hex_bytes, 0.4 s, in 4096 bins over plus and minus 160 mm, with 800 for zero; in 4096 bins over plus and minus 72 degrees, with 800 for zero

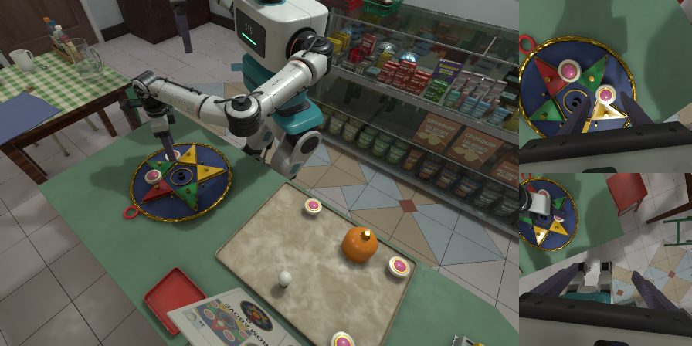R -261 410 947, 0 100 0, -34 0 94, 128. L -311 664 656, 0 100 0, -29 0 96, 70. Base. Camera 731, 0 77 64, 100 -1 0

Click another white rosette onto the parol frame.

8008008008008008000005244F8721800800800733800800800
